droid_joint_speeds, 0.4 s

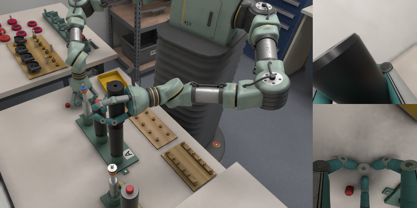R joints 71 51 -97 94 -128 82 137, 483 -314 -1, 0 0 -100, 41 91 0, 33, tips 0 -25 132, 21 12 132, -22 12 132. L joints 85 32 -102 101 -14 -45 -146, 684 9 320, 83 -56 0, -56 -83 0, 28, tips 0 -14 123, 21 -18 149, -22 -10 147. Torso joints 326. Base. Camera 1047 434 871, -61 -39 -69, -59 81 7

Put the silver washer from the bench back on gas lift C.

[0.00, 0.00, 0.00, -0.01, 0.00, 0.00, 0.00, 0.83, 0.000, 0.010, 0.002, -0.008, -0.004, 0.002, 0.009, -0.006, 0.002, 0.00, 0.00, 0.00, 0.00, 0.00, 0.00, 0.00, 0.77, 0.000, 0.000, 0.000, 0.000, 0.000, 0.000, 0.000, 0.000, 0.000, 0.000, 0.000, 0.000, 0.000]
